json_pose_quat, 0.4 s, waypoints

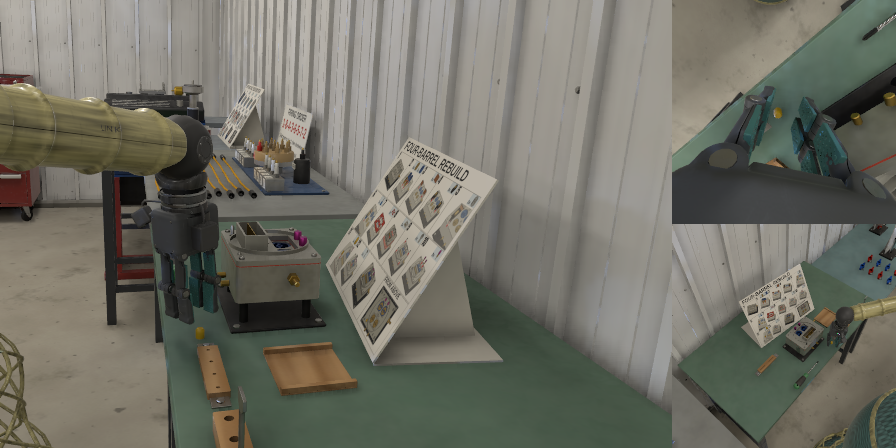R 615 -44 50, 3 7 -100, 39 92 8, 33. Base. Camera 1010 -856 413, -21 94 -26, 97 24 6
{"arm": {"position": [0.615, -0.044, 0.050], "rotation": [0.009, 0.200, 0.979, 0.040], "gripper": 0.033}, "base": [0.000, 0.000, 0.000]}

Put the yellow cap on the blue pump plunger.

{"arm": {"position": [0.616, -0.048, 0.025], "rotation": [0.007, 0.202, 0.979, 0.040]}, "base": [0.000, 0.000, -0.001]}
